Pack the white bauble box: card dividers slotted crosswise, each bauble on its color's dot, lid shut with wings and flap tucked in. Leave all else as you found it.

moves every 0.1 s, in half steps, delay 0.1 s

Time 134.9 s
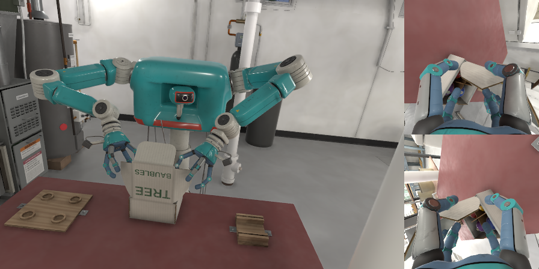C522 R451603426545568443526551582066t500460623i539500623m500540623r460500623e361555486 L501604420445569452510448415065t500540623i539500623m500461623r460500623e583522466

R470490529491488503500 L536490529496506499500
R466494519487482504500 L537492520490514498500
R465496510483478505500 L534496506484522498500
R467498501482474507500 L534498498479526498500
R469500494482474507500 L533498493477528497500
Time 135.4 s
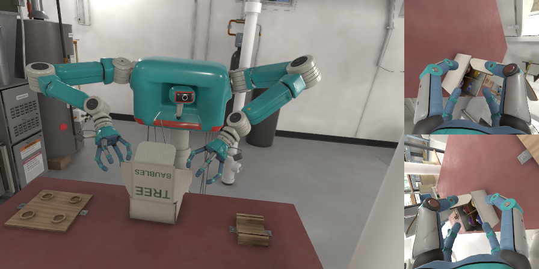C522 R442601432550564442514560579066t500460623i539500623m500540623r460500623e352550495 L510603425442566452501442419065t500540623i539500623m500461623r460500623e594522472

R475502477479474507500 L524502476477528497500
R482510453479474507500e507476487 L509508452477528497500
R489514435482474507500 L499514434479526496500
R495512429483476505500 L494514428480524497500
R502508445484482504500 L486510446484520498500
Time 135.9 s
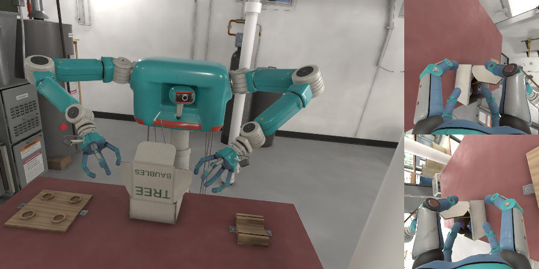C522 R437603423560557444491574567066t500460623i539500623m500540623r460500623e352544494 L515604415432558456479426435065t500540623i539500623m500461623r460500623e599531473

R516502473489488503500 L479504476490514498500
R518500496494494503500 L479498496494506500500
R510498502499498501500 L489498503497502500500
hold
hold
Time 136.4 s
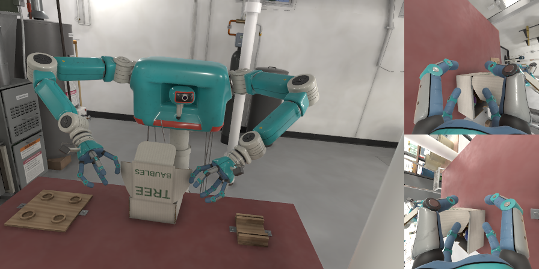C522 R440605415564554446483579559066t500460623i539500623m500540623r460500623e358542488 L511606408428555459472422445065t500540623i539500623m500461623r460500623e595537470

hold
hold
R510496507 L491496506499500501500
R520496512499498501500 L484496507499504501500
R524496513499492501500 L480496511499508501500
R524494507497486500500 L479496513499512499500
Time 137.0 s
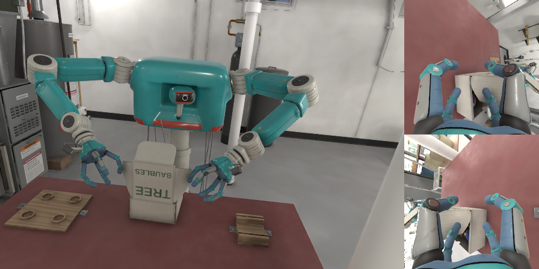C522 R442605416564555446482579559066t500460623i539500623m500540623r461500623e358543488 L509606408427554459472421445065t500540623i539500623m500461623r461500623e595538470

R527494502496482501500r500500501 L476496510497518497500
R527494499496478501500 L474494505496522499500
R523492495496474501500r499500501 L475494503496526499500
R523492492496472501500r499500500 L475494500496530499500
R521492490497470503500 L473494498496532499500r499500500
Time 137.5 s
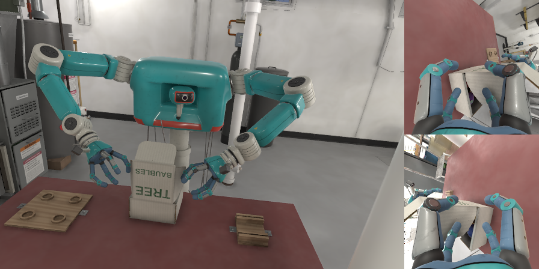C522 R449604417573554458471580552066t500460623i539500623m500540623r461500624e368531480 L502606410421554471462420454065t500540623i539500623m500461623r461500623e591539467

R521494490497470503500 L475494497496532499500
R520494492496472501500r498500500 L477494494496530499500r497500501
R518494493496476501500 L479496496496528499500r496500501
R514496494496480501500r497500500 L482496498497522500500
R513496496497486500500 L489496500499514501500r496500501
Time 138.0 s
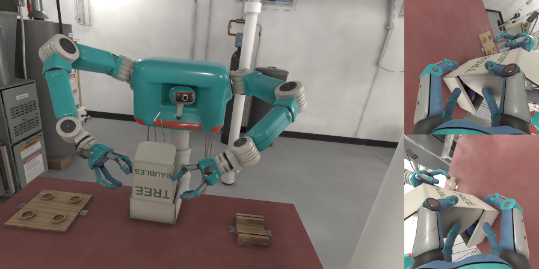C522 R454604414581554477457581539066t500460623i539500623m500540623r462500623e384524472 L496605409417555493449419471065t500540623i539500623m500461623r462500623e582543463

R508496500499494501500 L493496501499506501500r495500501
R504496501500498500500r497500501 L496496501
hold
Rr497500501
hold
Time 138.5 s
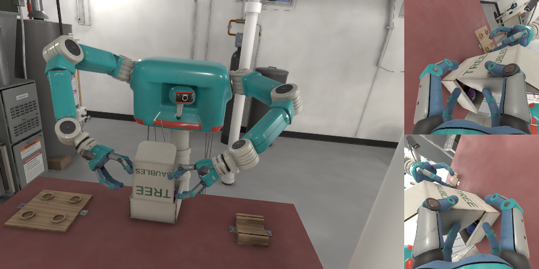C522 R455604414582555482453581535066t500460623i539500623m500540623r461500623e388524470 L494605409416554499448418475065t500540623i539500623m500461623r461500623e580545462

R503498503 L499498504499500499500
R504498507496498501500 L499498507496502499500
R507500510489492503500 L497500511490508498500r496500500
R508502514484486504500 L497502517484512498500
R510504518483482505500 L496504521482514498500
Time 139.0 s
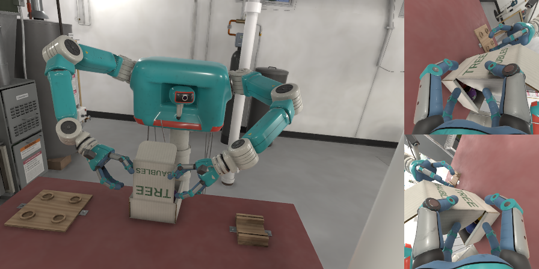C522 R456604415582555483452582530066t500460623i539500623m500540623r461500623e387524471 L494605410416555499446418480065t500540623i539500623m500461623r460500623e580545462

R510506521483482508500 L496506521483514497500r498500500
R510508521484482507500r497500500 L497510523486514497500
R510514521487486504500 L497514523487514498500r500500501
R508522523494490503500 L497518523492512500500
R505524520499492501500e494524497 L497522520496508499500r501500501e497508500
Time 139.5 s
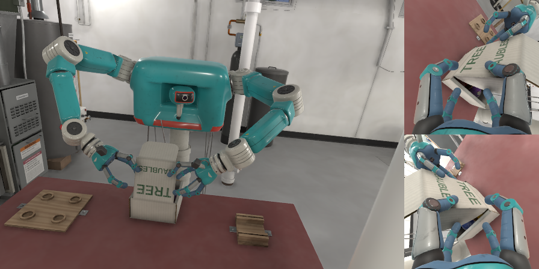C522 R458607420581557488444582510066t500460623i539500623m500540623r460500623e387525470 L493608415418557502443418500066t500540623i539500623m500461623r458500623e581546463

R503526517499494501500e494528497 L500524517499506499500r501500500e493510499
R498526513500496500500e499524496 L501524513r502500500
R498526510t500501500r499500501 L504524510500502500500
R497524508 L506522509
R494522506r500500501 L503520506r502500500
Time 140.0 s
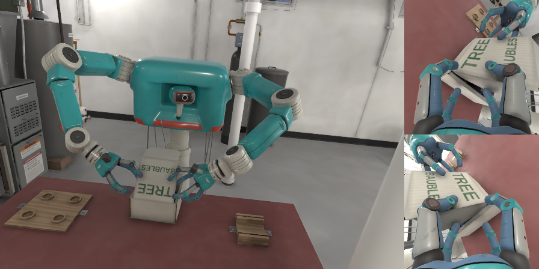C522 R458615424582557492443582506067t500460623i539500623m500540623r458500623e386531470 L493615419418557506443418504066t500540623i539500623m500461623r459500624e581550463

R497512503r501500500 L501512504r502500499
Rt500502500 Lr503500499
Rr502500499 Lt500498500
hold
R499500501 Lt500497500
R500504503t500503500 Lt500497499
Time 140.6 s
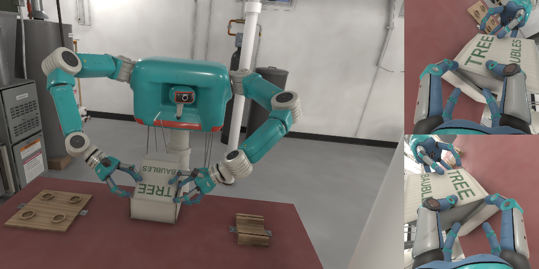C522 R458618424582557492443582507067t500459623i539500623m500540623r460500623e386534469 L494618420418557506443418504067t500541623i539500623m500461623r461500623e581552463

R500506503
R500506503 Lt500497499
R500506503
R500506503t500505499 Lt500498500
R500506503
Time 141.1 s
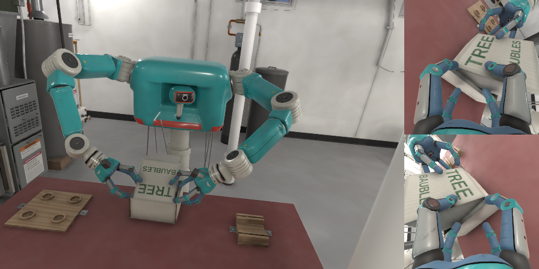C522 R458619424582557491444582507068t500458624i539500623m500540623r460500623e386535469 L494618420418557506443418504065t500539623i539500623m500461623r461500623e581552463

Lr500500501
Rt500506499
R500506503r500500501
Lr499500500
L501496501t500504501i504500500m500496500r495500500
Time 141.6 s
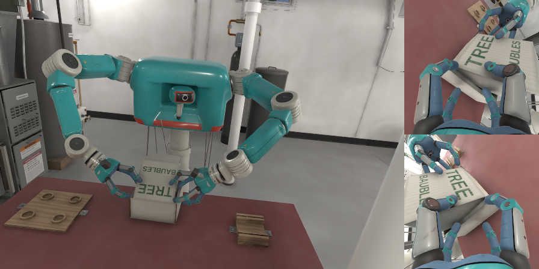C522 R458619424582557492444583507067t500459623i539500623m500540623r460500623e386535469 L494618420418557506443418504064t500538623i539500623m500461623r461500623e581552463

R499508504497500503500t500506500 L511482500t500507501i505500500m500495500r493500500
R499510504 L523466500i505500500m500495500r492500500
Rt500506500 L521450504496500501500t500503500r493500500
L514438511490502501500r498500500
Rt500507499 L504420521484504501500r501500500
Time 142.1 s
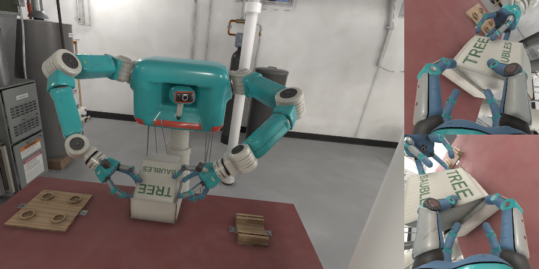C522 R458619424582556491444583507067t500460623i539500623m500540623r460500623e386535469 L498612420418557505443418506075t500545624i544500623m500456623r454500623e585547464

L495410530479506501500
L480424534472508503500
L467450535466510502500e506456509
R500512503r500500501 L459470535463510502500
L454480533466510502500
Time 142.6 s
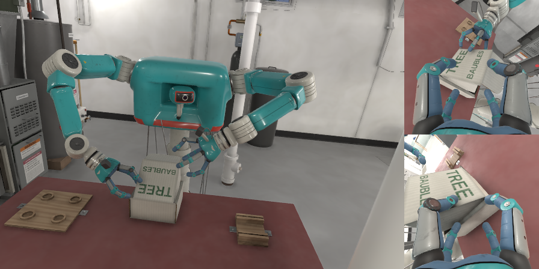C522 R458619424582556492444583507066t500460623i539500623m500540623r460500623e386536469 L494593428417556497445421528076t500545624i545500623m500455623r455500623e592533468

L454486533466512502500
L453486532466510502500
L456484529466510502500
L462488529469510503500
L474506520479508501500
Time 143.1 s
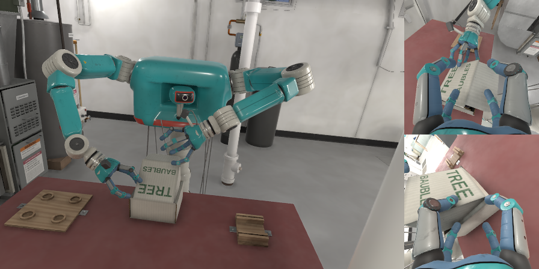C522 R458619424582556492444583507066t500460623i539500623m500540623r460500623e386536469 L481588436415552487451434557076t500545624i545500623m500455623r455500623e587526467

L487522510484506498500
L494524506483508497500
Rt500507498 L494514506477512497500
L494510506473516495500
L494510506472518494500
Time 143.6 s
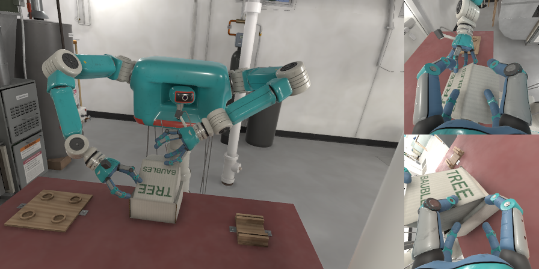C522 R458619424582556492444583507065t500461623i539500623m500540623r461500623e386536469 L477592440415550484456448573076t500545624i545500623m500455623r455500623e582527465

Rt500506499 L494514503472518494500
L494520497473516495500
L497520491483510497500
Rt500504500 L497518486493504499500
L499516482504496501500r500500499
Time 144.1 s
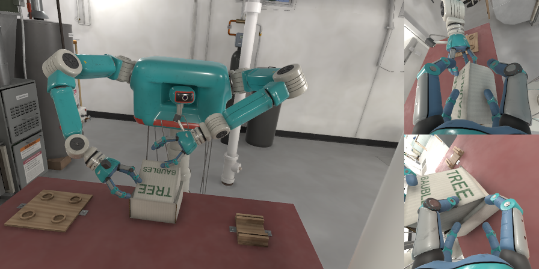C522 R458619424582556492444583507064t500462623i539500623m500540623r461500623e386535469 L476597440415550484466469589076t500545624i545500623m500455623r455500623e580530463

Rr499500501 L502514476517490503500
Rt500503500 L502514473521488504500
L502516476518488504500r499500500
Rt500502500 L500518486511492503500r498500501
L499520496
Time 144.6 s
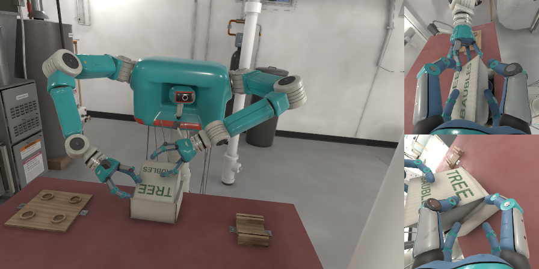C522 R458619424582556492444583507064t500462623i539500623m500540623r461500623e386535469 L476601434415550484460457581076t500545624i545500623m500455623r456500622e582539463

L499518504496502499500
Rt500501499r498500501 L500516508490506498500
R499512501 L500516514484510498500
Rt500497500 L498514518480512497500r502500500
L496514521479514496500
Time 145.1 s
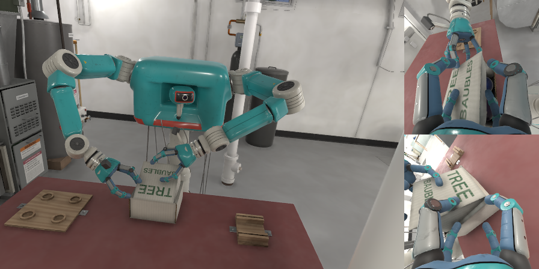C522 R458619424582556492444583507063t500463623i539500623m500540623r461500623e386536469 L476606435414549484462461584076t500545624i545500623m500455623r453500623e581542462

L496512521479514496500
Rr497500501 L497510520482512496500r502500500
L497508517487510496500m500504500r502500500
Lm500506500r502500500
L499502507m500507500
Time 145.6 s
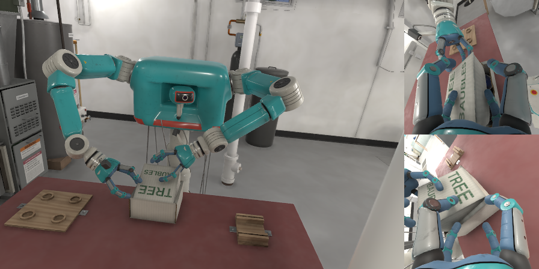C522 R458619424582556492444583507065t500461623i539500623m500540623r461500623e386535469 L475609439415550483469479593081t500545624i545500623m500450623r455500623e578539461

L500500506500502500500m500508500
Lm500509500
Rr497500502 L499500504m500510500
R499510501 L499500504503500500500m500511500
R497504503 L500502506507498501500m500511500
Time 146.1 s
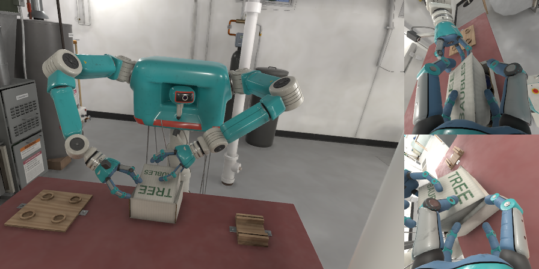C522 R458619424582556492444583507065t500461623i539500623m500540623r461500623e386535469 L475609439415550483470480593079t500545624i545500623m500452623r455500623e578539461

R497496503 L500502506513494502500m500511500
R493488504r496500501 L500500508520490503500m500511499
R483480505 L498500510527486505500
R472472505r500500499 L493502510530484505500m500508499r503500500
R462470507r502500499 L489502508530484505500
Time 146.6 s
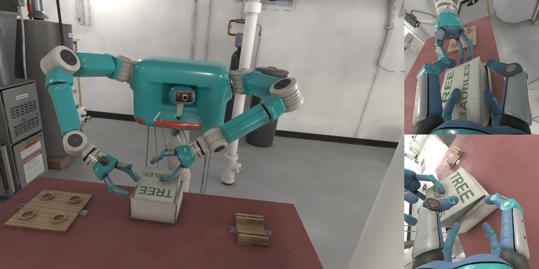C522 R455616425581557491443582506065t500461623i539500623m500540623r458500625e385533470 L475609440415549484463465586072t500545624i545500623m500459623r454500623e579540462

R459462515 L486502506530484505500m500503500
R459456526500502500500 L487502504531482506500m500501500r499500500
R463450536 L491502503531482506500m500498501
R467448541499504501500 L494504500530482505500m500497501
R474456534 L496504496530484505500m500495501
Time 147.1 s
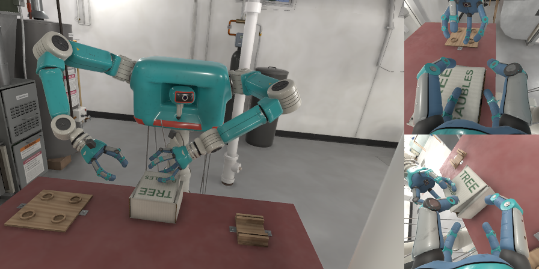C522 R444606431581558490443582507065t500461623i539500623m500540623r460500624e376523477 L473610440415550484453442566069t500545624i545500623m500462623r456500623e577542461

R481470524 L497502494528484506500m500495501
R491484511500500500500 L497504491528484506500m500494500
L497506491525486506500m500492500
L497504494520488503500m500491500
L500502497514492503500m500491500
